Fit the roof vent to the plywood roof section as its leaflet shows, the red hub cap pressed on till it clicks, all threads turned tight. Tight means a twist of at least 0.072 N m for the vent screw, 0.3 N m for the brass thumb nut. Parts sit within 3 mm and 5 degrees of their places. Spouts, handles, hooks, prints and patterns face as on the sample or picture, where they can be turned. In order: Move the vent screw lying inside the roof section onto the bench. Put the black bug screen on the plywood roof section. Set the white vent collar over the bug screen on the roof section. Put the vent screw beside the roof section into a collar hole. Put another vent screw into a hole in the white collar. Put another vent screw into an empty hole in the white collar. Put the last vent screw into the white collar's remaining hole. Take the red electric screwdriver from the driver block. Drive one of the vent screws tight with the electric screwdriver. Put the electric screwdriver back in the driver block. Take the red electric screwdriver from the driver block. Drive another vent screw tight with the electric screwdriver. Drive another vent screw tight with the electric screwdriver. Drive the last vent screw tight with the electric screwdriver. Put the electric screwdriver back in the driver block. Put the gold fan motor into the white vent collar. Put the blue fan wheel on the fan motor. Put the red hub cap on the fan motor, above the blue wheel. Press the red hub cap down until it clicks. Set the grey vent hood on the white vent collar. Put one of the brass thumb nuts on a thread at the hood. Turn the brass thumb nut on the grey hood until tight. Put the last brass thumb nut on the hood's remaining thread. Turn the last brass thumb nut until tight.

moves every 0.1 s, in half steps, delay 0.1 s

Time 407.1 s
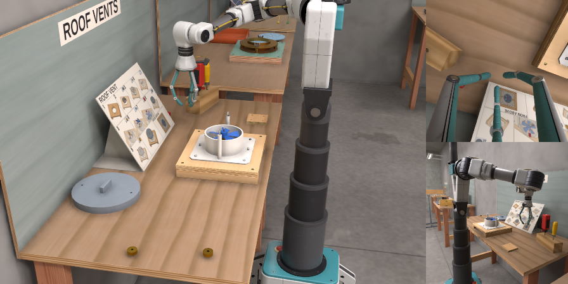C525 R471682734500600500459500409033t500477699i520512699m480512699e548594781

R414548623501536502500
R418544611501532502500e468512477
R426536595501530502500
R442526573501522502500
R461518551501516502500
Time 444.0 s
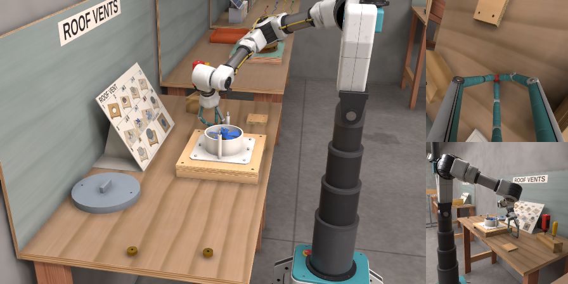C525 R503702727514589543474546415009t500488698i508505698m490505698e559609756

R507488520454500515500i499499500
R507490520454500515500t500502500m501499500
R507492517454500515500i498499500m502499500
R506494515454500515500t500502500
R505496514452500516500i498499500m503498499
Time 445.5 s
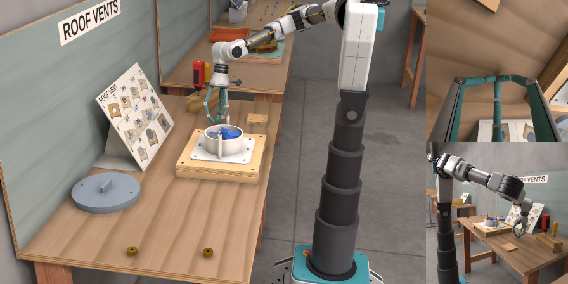C525 R504701730490595470471469409005t500491698i507505698m492506698e593604780

hold
hold
R501508494
R502506496498500501500
R505506496497500510500
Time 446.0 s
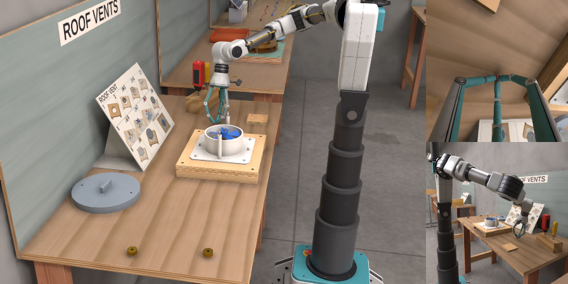C525 R504701730490595470471469409005t500491698i507505698m492505698e593604780

R510506497496500518500
R516508498493500525500
R517508500493500528500
R516508498491500529500
R516508498493500530500
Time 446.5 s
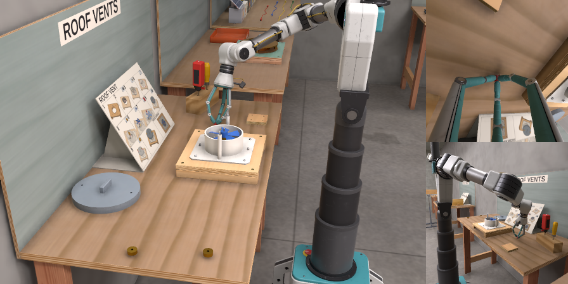C525 R504701730477591467476462411006t500490699i507505699m492505698e603603783

R514510499493500530500
R514510499493500530500t500502499
R513510498493500530500
R513510498493500530500
R513512498493500530500
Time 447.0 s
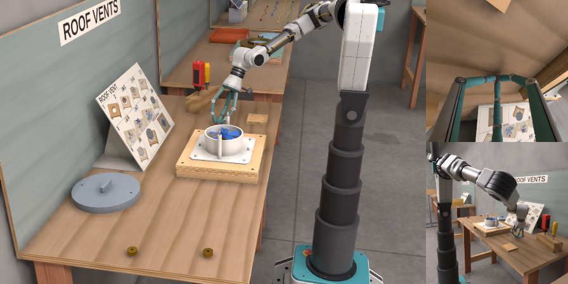C525 R505702731461584462484453413005t500491699i507505699m492505698e613602785

R513510498493500528500
R510508497495500521500
hold
hold
R501504494
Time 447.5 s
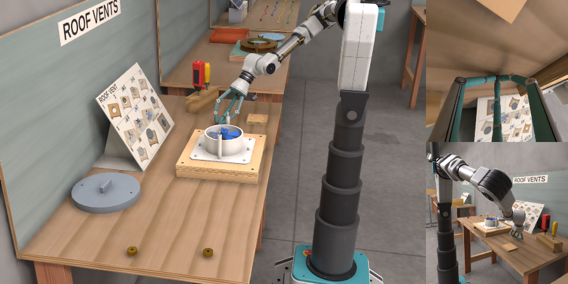C525 R507702731447574459493448415005t500491699i507505699m492505698e620602786

hold
hold
R502502496t500501500i499499500m501499500
R502500496t500499500i500500501m500500501
R503498498i501500500m499500500
R503496498i500499500m500500499
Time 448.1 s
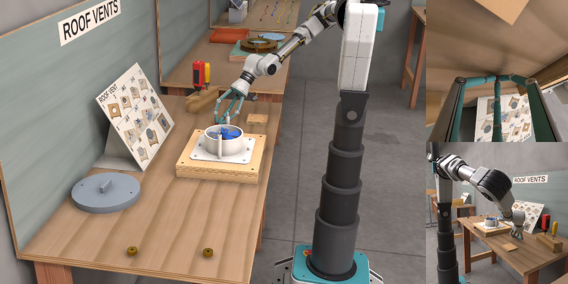C525 R507702731446574459493448415007t500490699i508506699m492506699e621602786

R504492499t500499500i501500499m499500499
R506488498i500500499
R507484500t500493500i506504500m494503501
R508482501t500488501i511506501m489506501
R510480503i510506501m490505501
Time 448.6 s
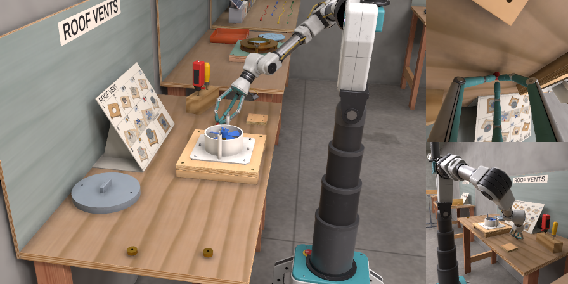C525 R507701732447574459493448415011t500488699i510506698m490507698e621601786

R511478502
R510482500t500498500i502501500
Ri501500500
hold
hold
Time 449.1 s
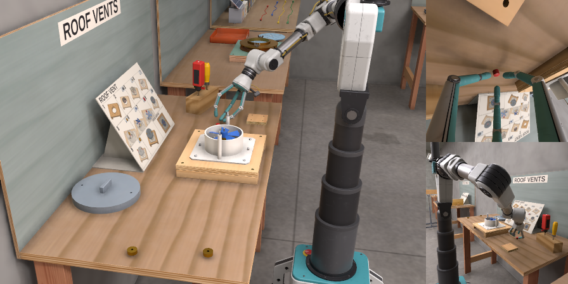C525 R509698733447574459493448415033t500477699i520511699m480512699e623598787

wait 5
R500486493504502495500
R498474491508504487500
R492470486519506469500
R487474482530510450500
R481480481540514436500e379528480
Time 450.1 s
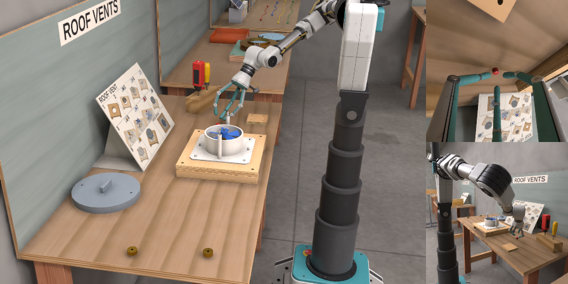C525 R509695732454581465486454412033t500477699i520511699m480512699e619599787

R479482481545518429500
R479482481543524433500
R477482479537526443500
R481484481529526459500
R486486485520522473500
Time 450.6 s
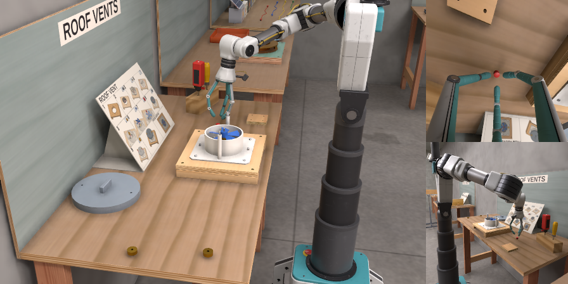C525 R506694730491599492460489409033t500477699i520511699m480512699e590605779

R496490491511514484500
R499494496
hold
R502498499502500499500
hold
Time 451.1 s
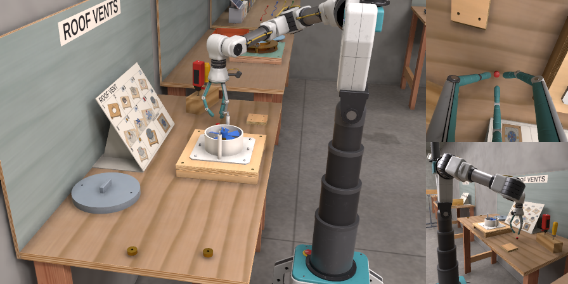C525 R506693730500600499453499412033t500477699i520511699m480512699e584605776

hold
R500512497
R498530497501500502500
R498546497
R500552497
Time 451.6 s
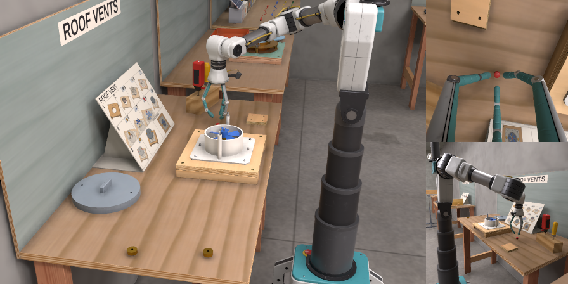C525 R505695730500600500453500412033t500477699i520511699m480512699e583607775

R500546497
R502536499
R502520499
hold
hold
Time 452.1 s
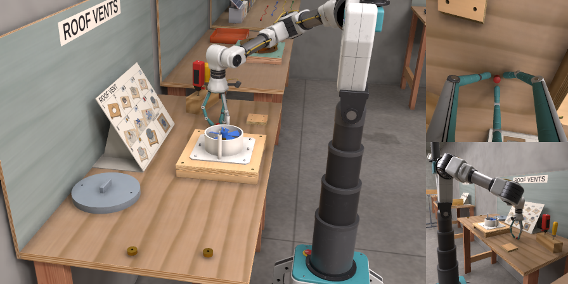C525 R505703730500600500453500412033t500477699i520511699m480512699e583610774

hold
Rt500503500i498499500m502499500
Rt500505500i496498500m504498500
Rt500505500i496498500
Rt500505500i496498500m504498500
Rt500505500i496498500m504498500
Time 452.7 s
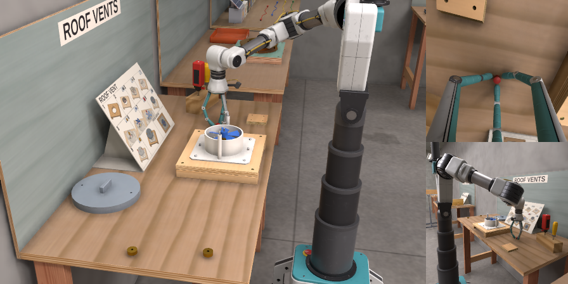C525 R505704730500600500453500412025t500481699i517510699m484510699e583610774

Rt500505500i496498500m504498500
Rt500505500i496497500m503498500
Rt500505500i496497500m504497500
Rt500503499i496497499m504497499
Rt500508497i489494496m510494496
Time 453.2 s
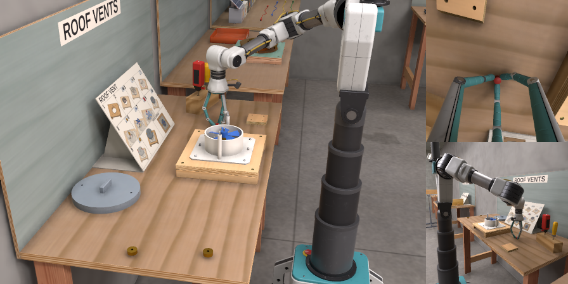C525 R505704730500600500453500412015t500488700i512507700m487508700e583610774

Rt500513494i483490492m517490492
Ri483490492
hold
Rt500511496i483491493m517490493
Ri483492493
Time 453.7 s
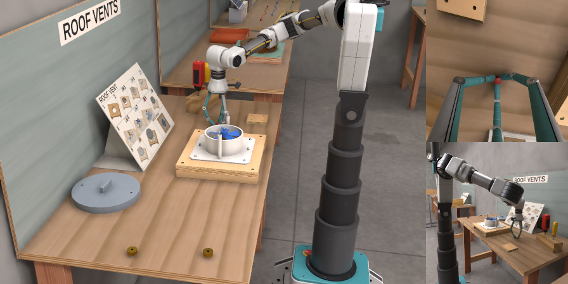C525 R505704730500600500453500412012t500489698i511506699m488507699e583610774

hold
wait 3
R502498499
hold
hold
R502478499
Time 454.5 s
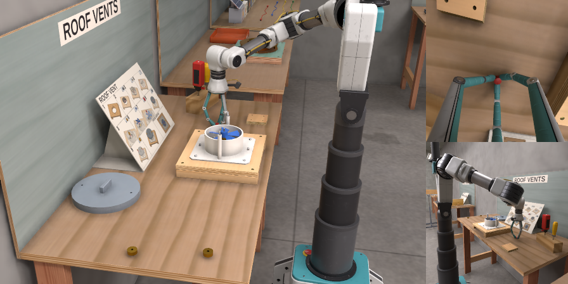C525 R505704730500600500453500412012t500489698i511506699m488507699e583610774

R501456494
R501426474500496500500t500510497i482493493e492468509
R503408450502492499500
R504394422502486499500
R505390402502482499500
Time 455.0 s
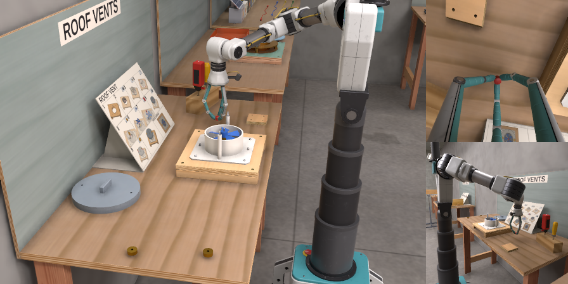C525 R505690724500600500456500410012t500489698i511507699m488507699e581605774

R506386391500478500500
R506386386500478500500m518492493
R506390384499478498500
R508400377499476498500
R508416367499474498500
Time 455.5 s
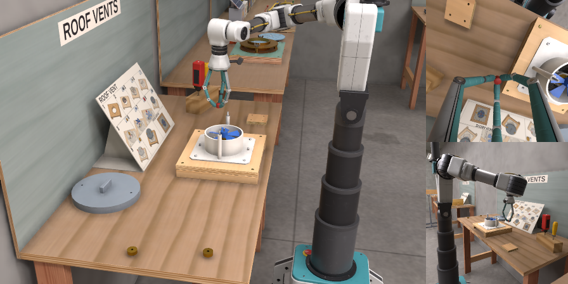C525 R506670704500600500468500405012t500489698i511507699m488507699e571601770

R507434358500472500500i483491493m519493493e416482433
R507460348500470500500e413488423
R507482345500470500500e415502409
R507502345499470498500e421512404
R509514351499472498500e431516404
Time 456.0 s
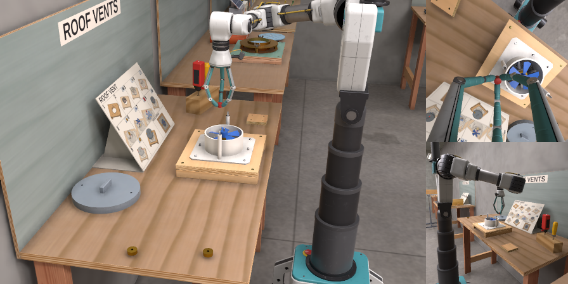C525 R507661672500600500490500400012t500489698i511507699m488508699e550599751

R508522372500476500500e445518412
R507528398500480500500
R504532435
R505536466498494501500
R503526488i482493493m518491492
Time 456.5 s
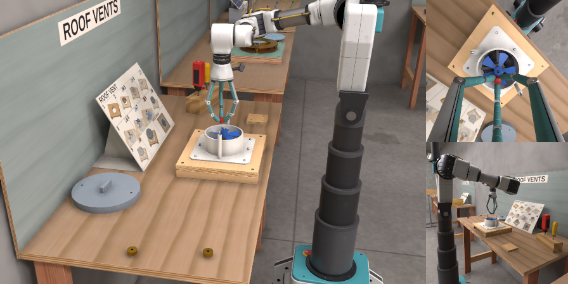C525 R508666654501600501503501400012t500489698i511507699m488508699e542602738

hold
hold
hold
hold
R507500502497500502500
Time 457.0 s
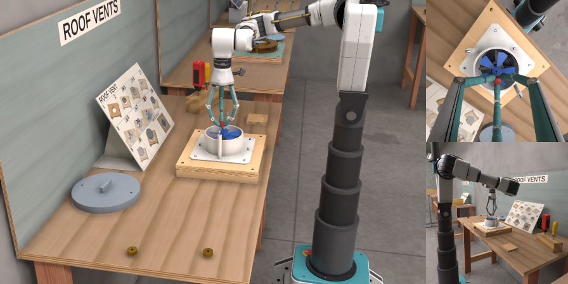C525 R508669653500600500503500400012t500489698i511507699m488507699e543604738

R510502507492500503500
R516504511488500504500
R517504513488500504500
R512508509491500504500
R507510502
